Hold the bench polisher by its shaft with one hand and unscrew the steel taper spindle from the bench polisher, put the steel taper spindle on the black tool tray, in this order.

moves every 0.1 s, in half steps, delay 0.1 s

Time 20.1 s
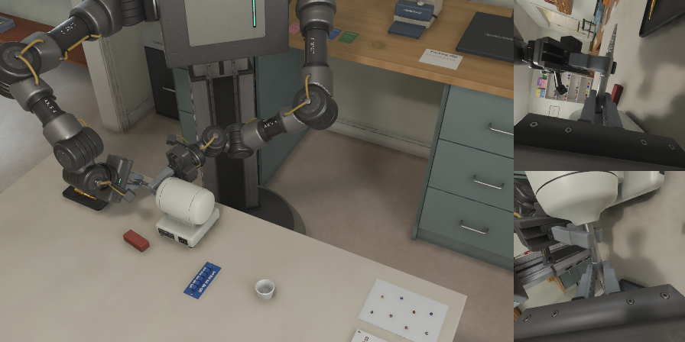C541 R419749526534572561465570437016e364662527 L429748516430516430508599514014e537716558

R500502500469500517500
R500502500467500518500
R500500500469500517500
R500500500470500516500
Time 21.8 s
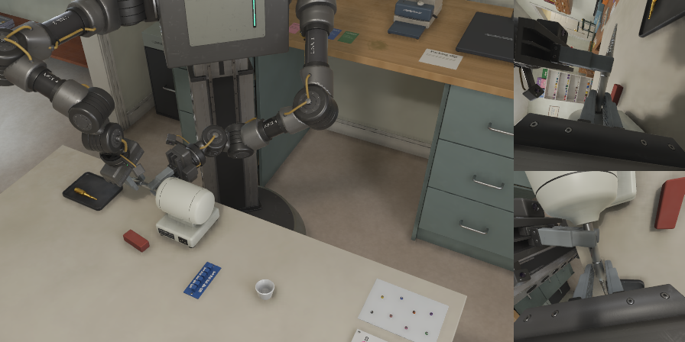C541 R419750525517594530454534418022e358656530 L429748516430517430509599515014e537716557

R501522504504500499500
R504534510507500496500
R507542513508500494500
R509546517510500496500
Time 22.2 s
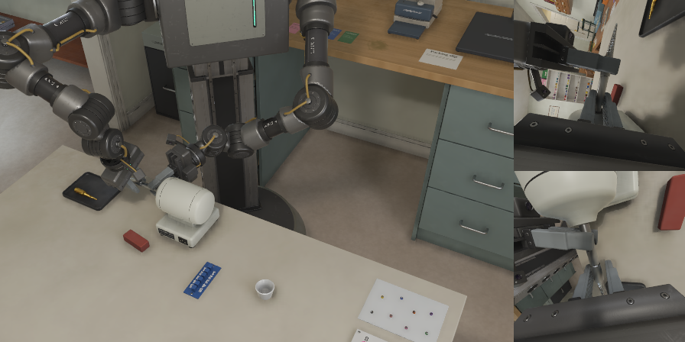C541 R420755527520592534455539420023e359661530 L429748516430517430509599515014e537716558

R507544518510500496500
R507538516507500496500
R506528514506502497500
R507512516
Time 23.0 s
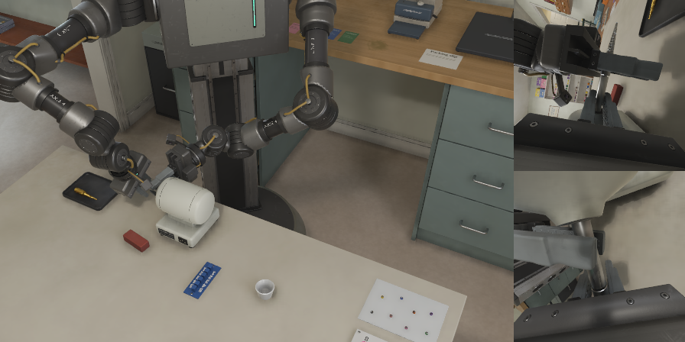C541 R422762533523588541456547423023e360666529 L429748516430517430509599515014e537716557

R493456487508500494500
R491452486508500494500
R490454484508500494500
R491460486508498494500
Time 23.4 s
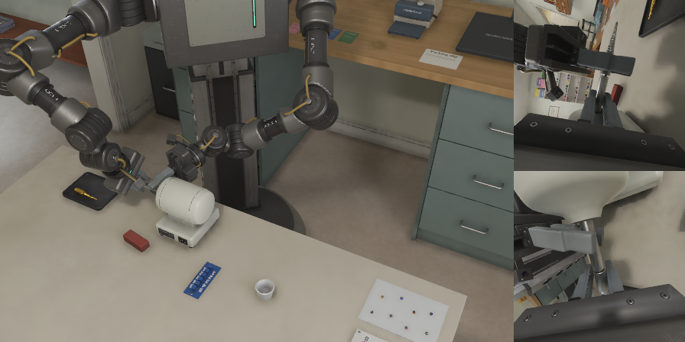C541 R421755530527585546458553427023e359662530 L429748516430517430509599515014e537716557

R494470489507498496500
R493490487
R491504486
R496516493503500500500
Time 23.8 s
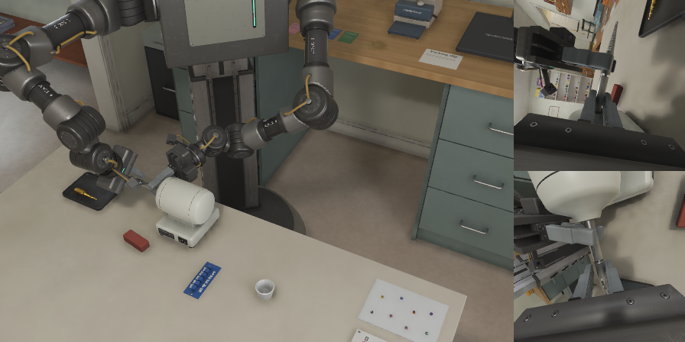C541 R419750527529582550460557429022e360660529 L429748517430517430509599515014e537716557

R503520506504500499500
R509530514507500496500
R513538521508500494500
R514542525508500494500
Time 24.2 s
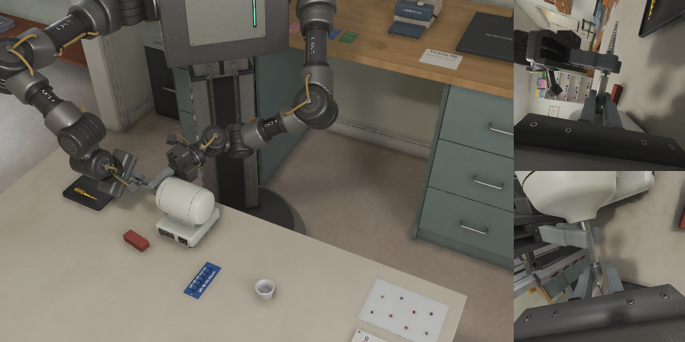C541 R420754529530579554461561431023e361664528 L429748517430517430509599515014e537716558

R514540528508502494500
R511532523507502496500
R510524518506500497500
R507506516
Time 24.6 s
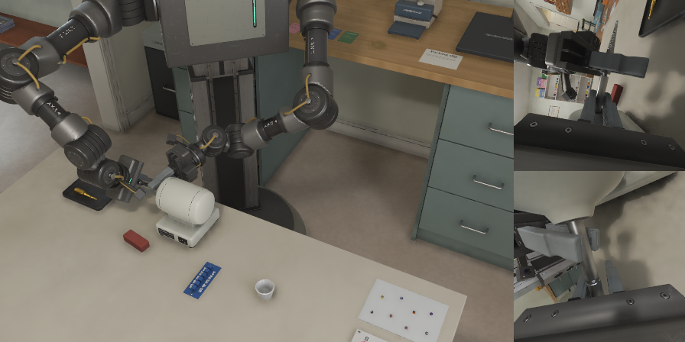C541 R423760534533575558463566435023e362669528 L429748517430517430509599515014e537716557

R507492516
R504482507503500497500
R499478496506500497500
R491468486508500494500
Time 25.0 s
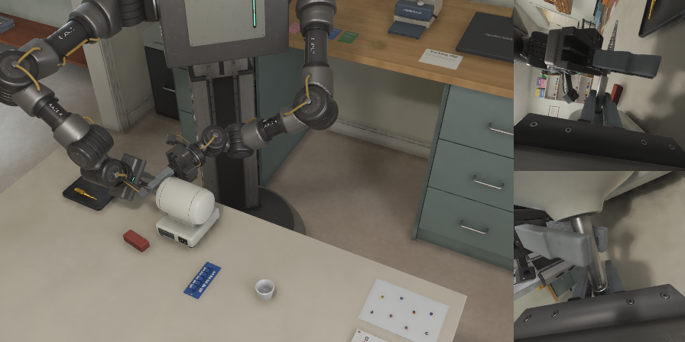C541 R423759536534573559464568437023e361669528 L429748517430517430509599515014e537716557

R487460479508500494500
R484458473508500494500
R484460473508500494500
R487468479508500494500
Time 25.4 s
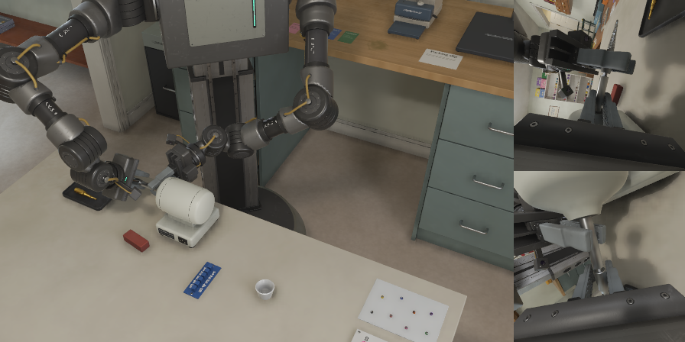C541 R421753532536568563466573441023e362666528 L429748517430517430509599515014e537716557

R490476484507500496500
R496484493
hold
R501494501
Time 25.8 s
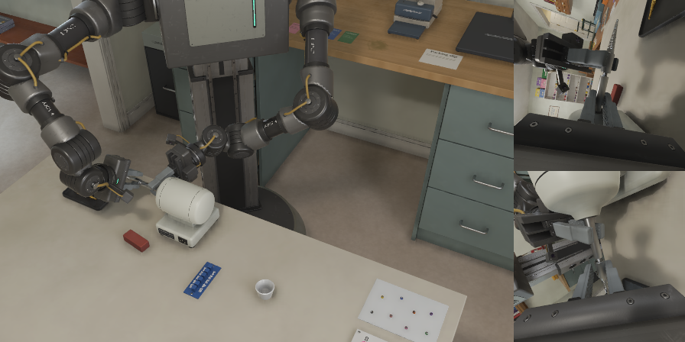C541 R419749528538564566468576444023e364664526 L429748517431517430509599515014e537716558

hold
R501496501
R499504496
R496514490
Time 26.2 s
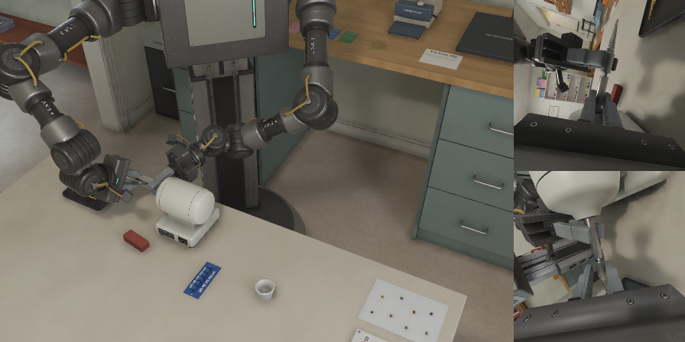C541 R418749528538565566468576444022e365664526 L429748517431517430509599515014e537716557

R499518499501498499500
R506518511506500497500
R513526524508500497500
R517532531511500494500
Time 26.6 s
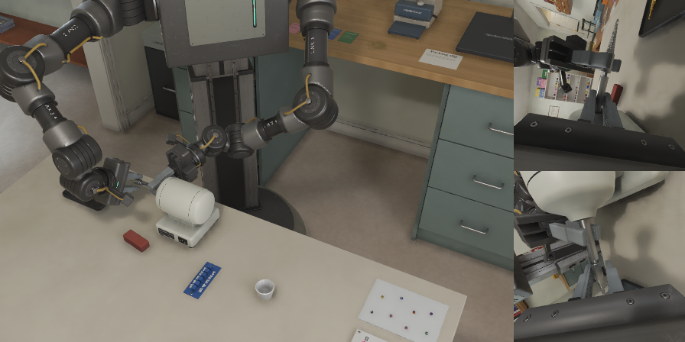C541 R419751528539563568469578445023e366666525 L429748517430517430509599515014e537716558

R520532537510500493500
R520530537511500494500
R516524530510500496500
R513516524507500496500
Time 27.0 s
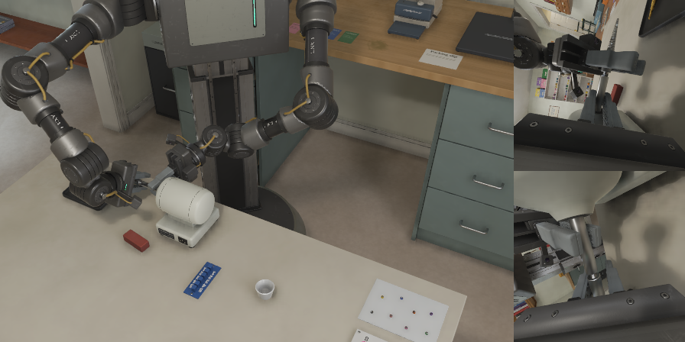C541 R423756535541556572473583452023e367672526 L429748517431517430509599515014e537716558

R510502518
R507488513
R500480503504500499500
R493478490506500497500
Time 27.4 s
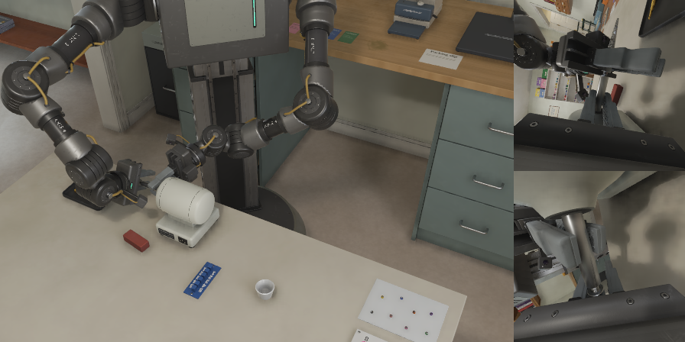C541 R425756539542553574474585454023e366674526 L429748517431517430509599515014e537716557

R486474477508500494500
R482468470510500493500
R479468465511500494500
R479470465511500494500
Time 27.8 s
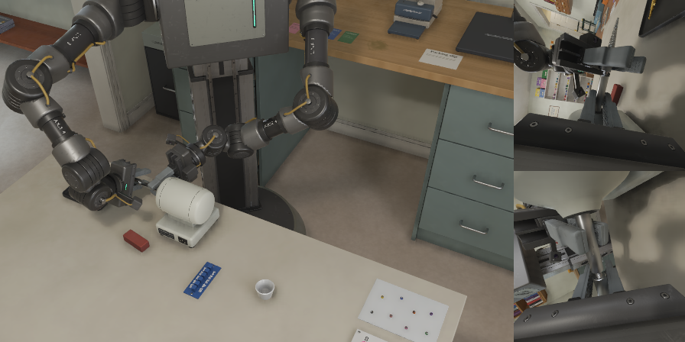C541 R422751534544546577478589460023e372671523 L429748516431517430508599515014e537716558

R482476470508500494500
R487484479507500496500
R491494486
R496502493
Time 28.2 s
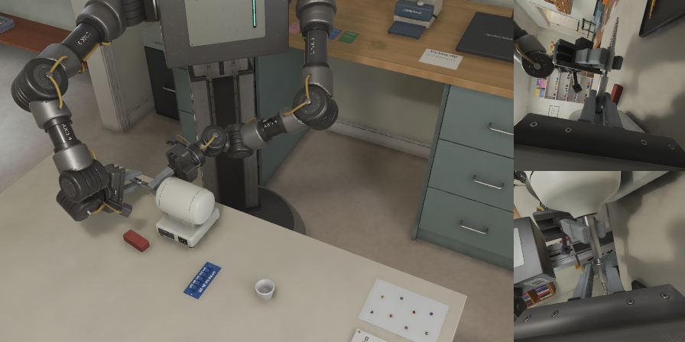C541 R418748529545540580480592466023e379669520 L429748516431517430509599515014e537716558

R497504497
R500504500
hold
R500502500500500500479
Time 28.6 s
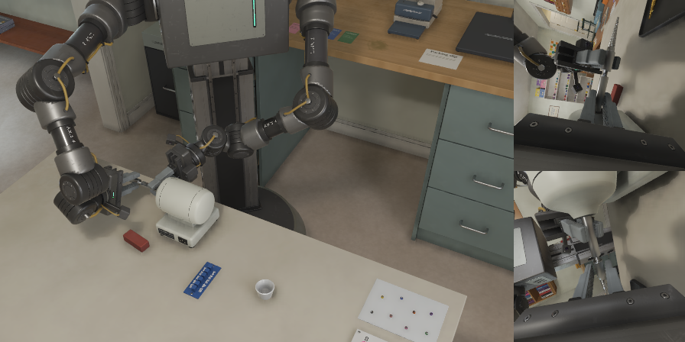C541 R418748528546539580481592466022e382669519 L429748516431517430509599515014e537716558

hold
hold
hold
hold
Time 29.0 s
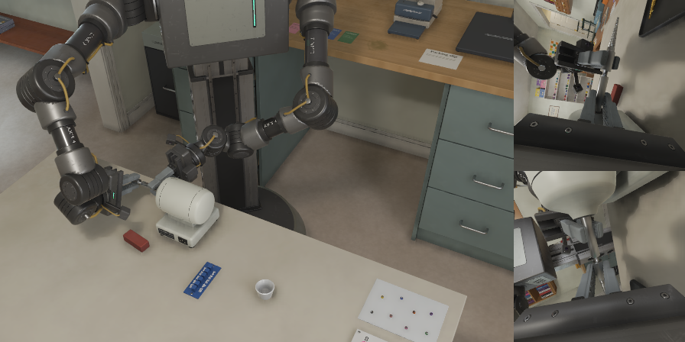C541 R418749528546539580481592466016e382669519 L429748516431517430509599515014e537716558

hold
R501502501493500504500
R501502501486500509500
R500502503477500511500
R499502501472500517500
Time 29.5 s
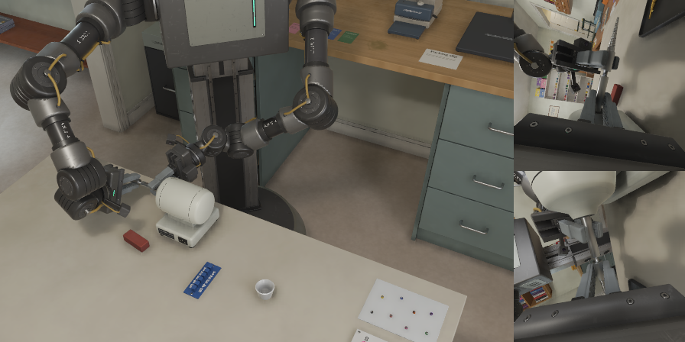C541 R418749528544546577477589460016e378668520 L429748516431517430509599515014e537716558

R500502500467500518500
R500502500467500518500
R500502500469500517500
R500502500469500517500
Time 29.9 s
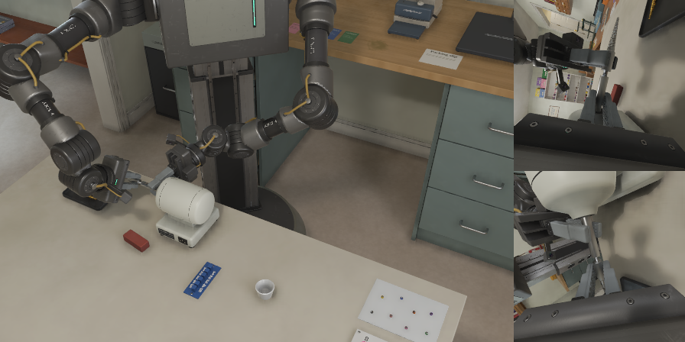C541 R418749527536568564466573441016e364664526 L429748516430516430508599515014e537716558

R500502500469500517500
R500502500469500517500
R500502500469500517500
R500502500469500517500
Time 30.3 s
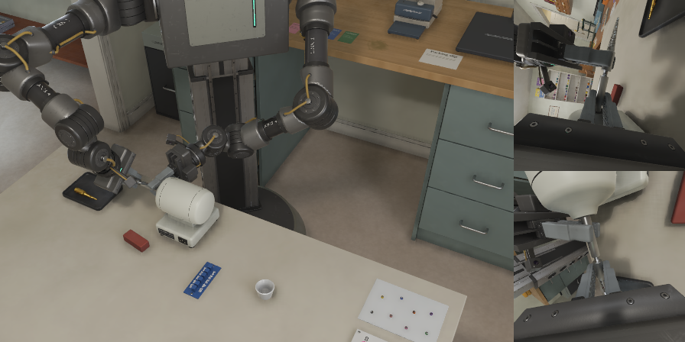C541 R417750527524587543457550425016e357659531 L429748516430516430508599515014e537716558

R500502500469500517500
R500502500469498517500e501480499
R499502499469498517500
R500502500469500517500
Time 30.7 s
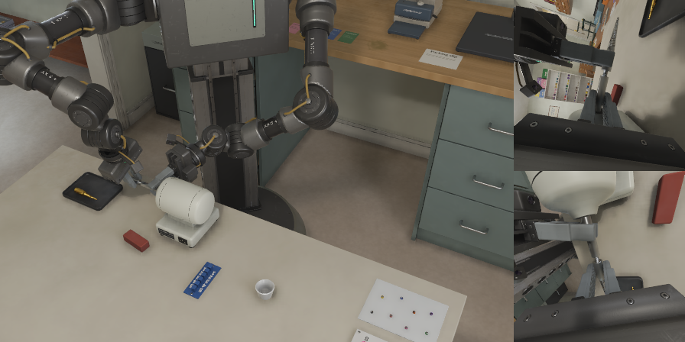C541 R417750527512597521452525416016e357656531 L429748516430516430508599515014e537716557

R499500499469500517500
R499500499470498518500
R499500499470498518500
R499500499469500517500
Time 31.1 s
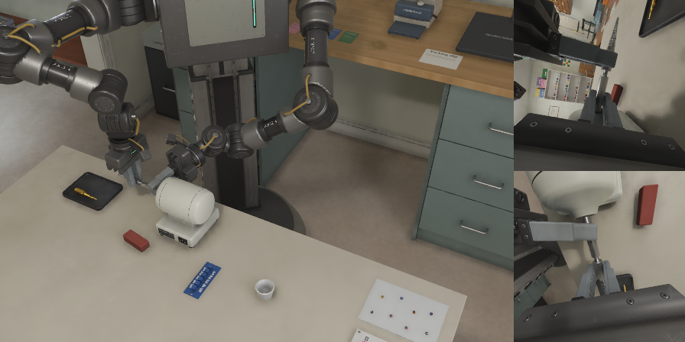C541 R417750526499600499450498413016e363654527 L429748516430517430509599515014e537716557

R499500499467500518500
R499500499470498518500e589482459
R500500500476500516500
R500500500483500511500e578484473 L500498500500500500500
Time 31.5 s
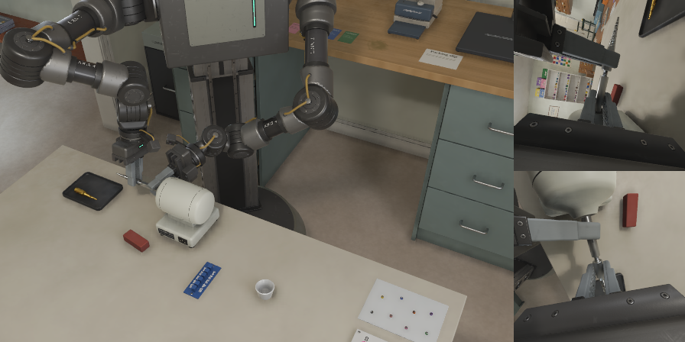C541 R417750526488597479452476416016e375652521 L429748516430517430509599515014e537716557

R500500500489500506500
hold
hold
hold
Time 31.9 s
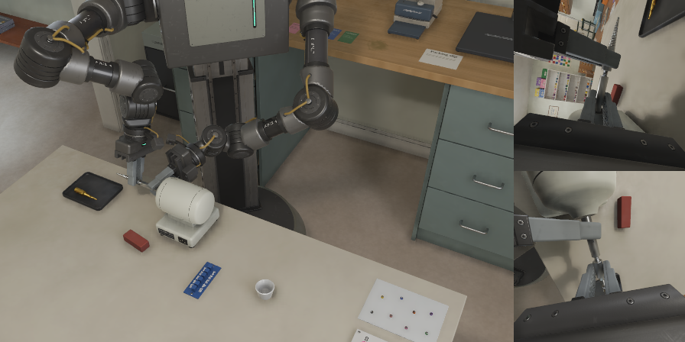C541 R417750526485595473453469418016e386650518 L429748516431517430509598515014e537716557

R499500501e500492500
R497500503e500488500
R497500503e506488500
Re506486500
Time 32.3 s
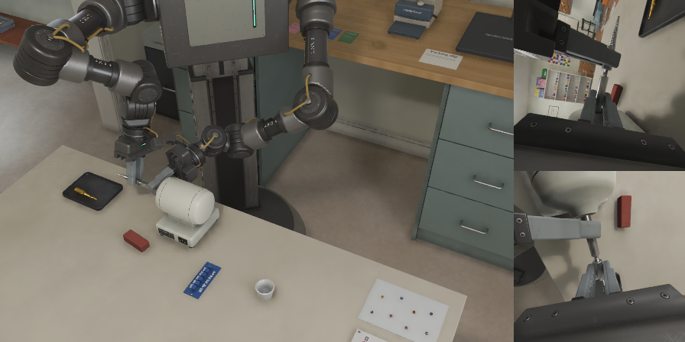C541 R416750526485595473453469418016e386649518 L429748516431517430509598515014e537716557

hold
hold
hold
R497498503
R493498504 L500498500500500500526
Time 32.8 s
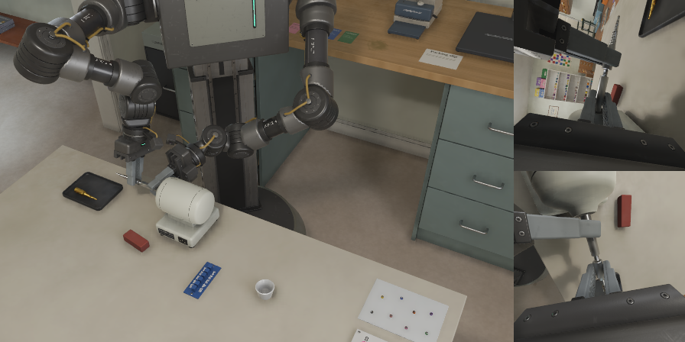C541 R416750526485595473453469418016e387648518 L429748516431517430509598515014e537716557

R490500507
R483498511503500500500
R463482523510500496500 L500502500
R443470534518500490500e370472560
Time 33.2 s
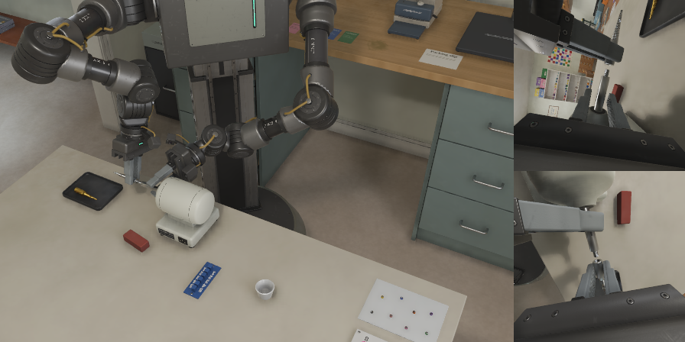C541 R414750527485595473453469417016e384648518 L429748516431517430509598515037e537716557

R428480544523500486500
R421502545524500484500 L499500504
R425528544524500484500e347556616 L506500508
R434550538524500487500e377576609 L516496513
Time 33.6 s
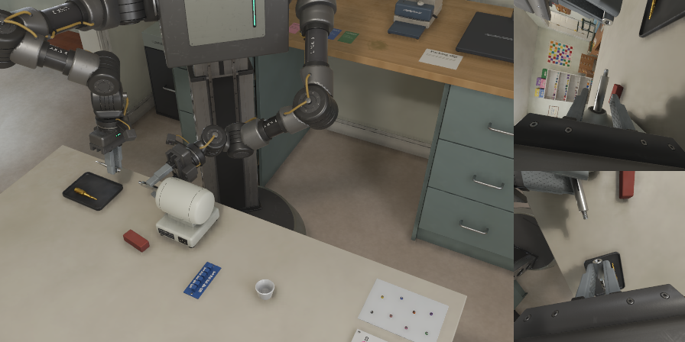C541 R398747536495599490451488414016e347650541 L429748517430517430509598515040e538716557

R449564528517500491500e425574575 L523494520
R466566517e462558544 L528492525
R483558509501500499500e484544521 L535490532
R494542503e494532508 L538484535
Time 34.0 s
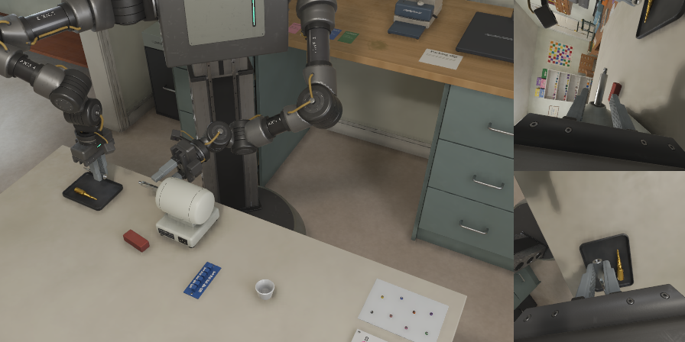C541 R389759541500600500450500413016e337661551 L433747520431517430509598515040e541716558

R499522501 L537480534
L534478534
L530474530
L525474525
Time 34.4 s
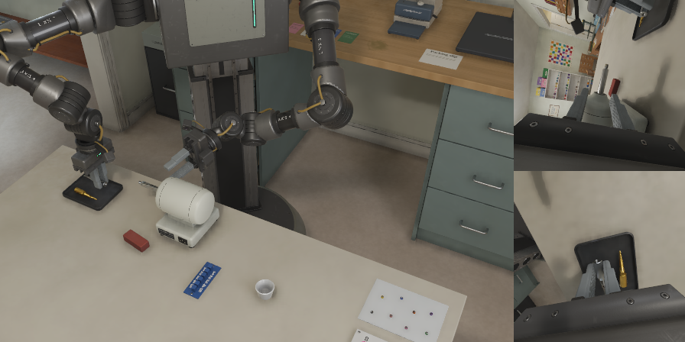C541 R388765542500600500450500413016e336665552 L440743528430517430509598515040e548716558

L518478518e521512513
L511482511e518516516
L507490507e511512511
hold
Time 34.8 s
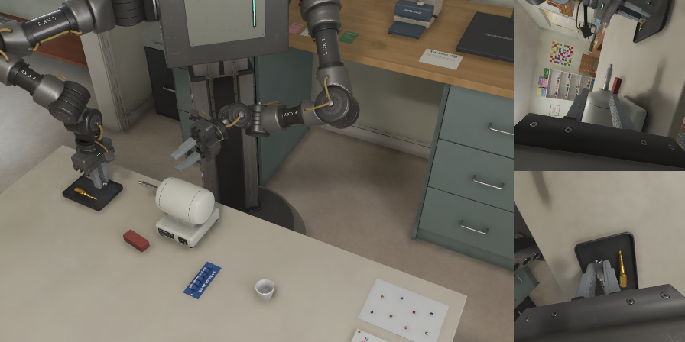C541 R388764542500600500450500413016e336665552 L444739532431517430509598515040e552718560

hold
hold
R500510500
R500522500
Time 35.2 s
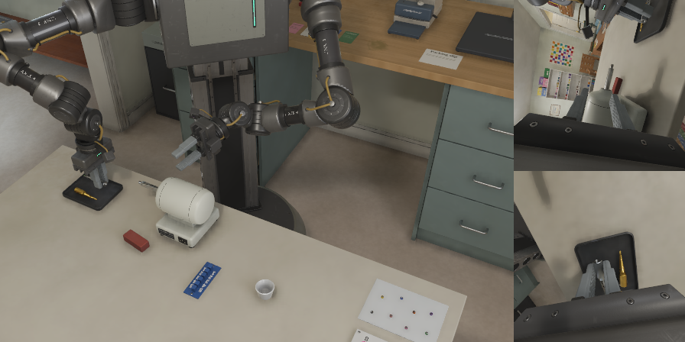C541 R388765542500600500450500413016e336665552 L445738532431517430509598515040e553719561

R500530500
R501526499
R500516500
hold
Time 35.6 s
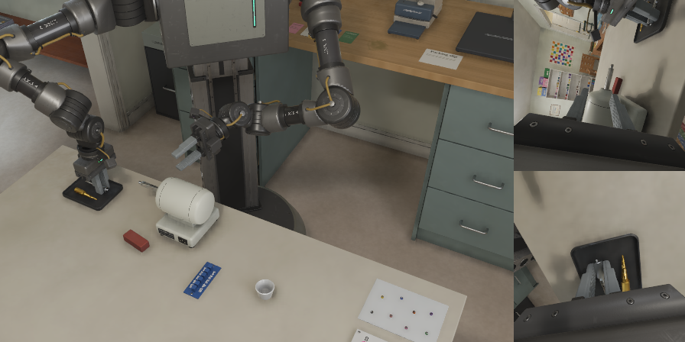C541 R388770542500600500450500413016e337668551 L445738532431517430509598515040e553719561

hold
hold
R500500500500500500510
R500500500500500500507
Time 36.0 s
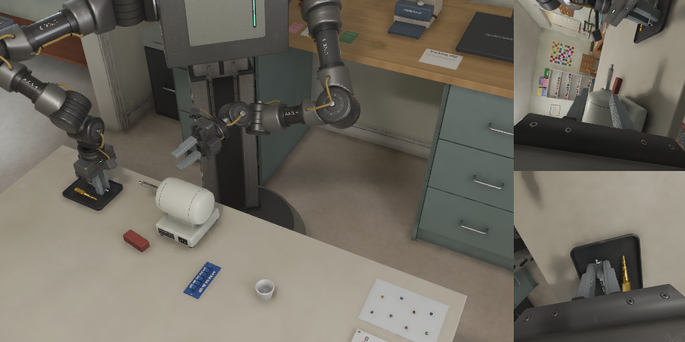C541 R388770542500600500450500413016e337668551 L445738532431517430509598515040e553719561

hold
hold
R501498501500500500503
R503486500
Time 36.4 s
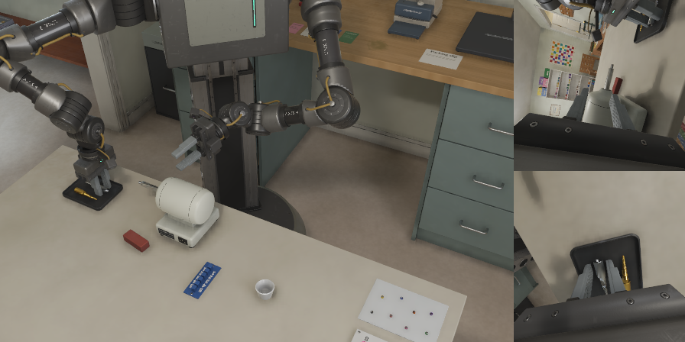C541 R388770542500600500450500413026e337668551 L445738532430517430509598515040e553719561

R501472499
R500456500
R499444501
R500436503
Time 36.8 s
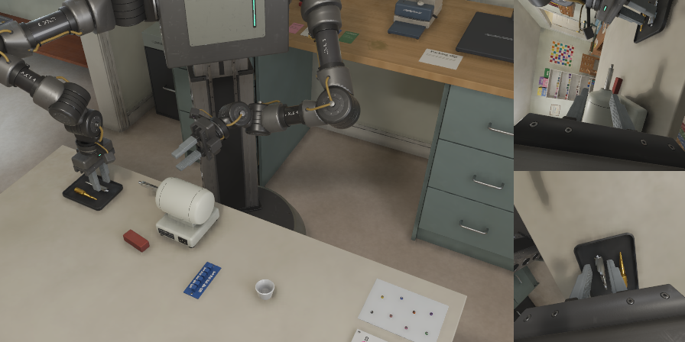C541 R388764542500600500450500413029e336666552 L445738532430517430509598515040e553719561

R500436500
R500450500
R501464499
R500482500
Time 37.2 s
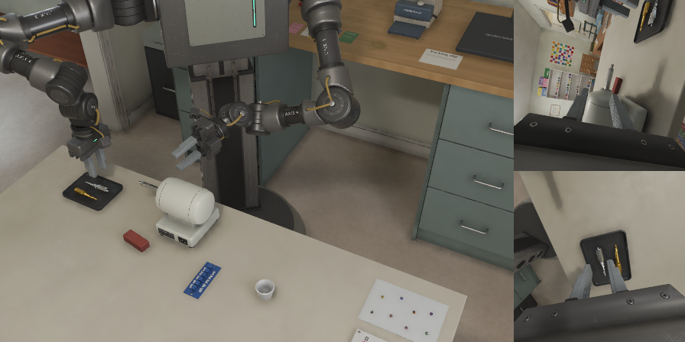C541 R388751542500600499450500413029e334660555 L445738532430517430509598515040e553719561

R500494500
hold
hold
hold
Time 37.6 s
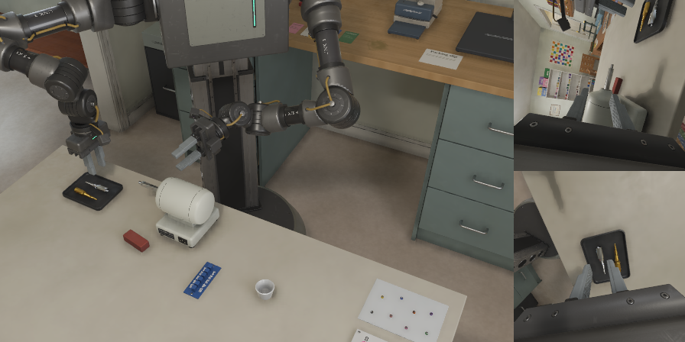C541 R388750542500600500450500413029e334660555 L445738532431517430509598515040e553719561

hold
hold
hold
hold
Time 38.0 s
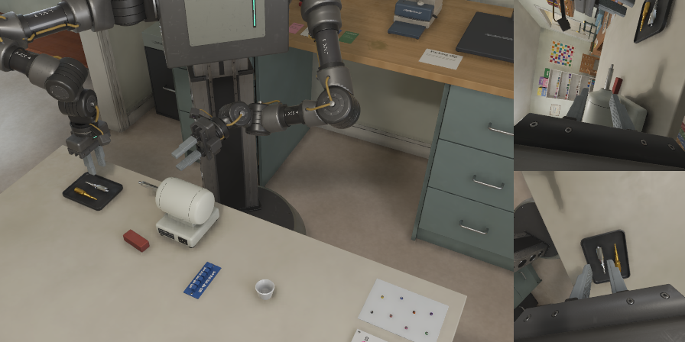C541 R388751542500600500450500413029e334660555 L445738532431517430509598515040e553719561

hold
hold
hold
hold
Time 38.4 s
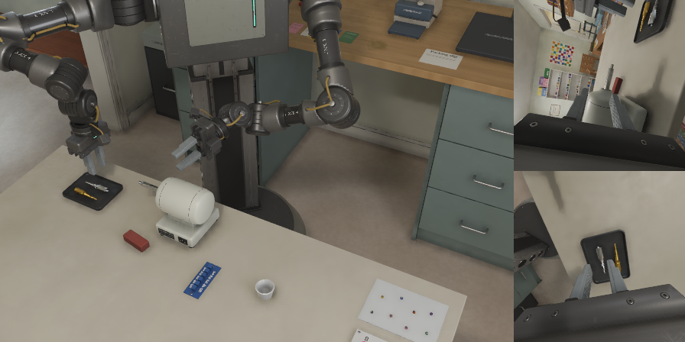C541 R388751542500600500450500413029e334660555 L445738532431517430509598515040e553719561

done
